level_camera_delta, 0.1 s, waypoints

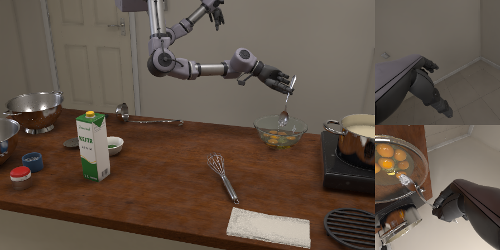R 388 501 1440, 67 17 -72, 54 55 63, 0, tips 15 42 124, 21 54 125, 5 52 124, -12 43 55, -28 40 50. L 178 399 2280, 21 98 6, -28 12 -95, 96, tips 15 12 123, 26 -105 124, 5 -106 125, -16 -106 122, -40 -102 103. Base. Camera 715, 0 41 91, 100 1 0

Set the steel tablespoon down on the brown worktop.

R476493477527499472500t504530485i498480490m500489494r500500500l500500500 L500500500500500500500 B500500500
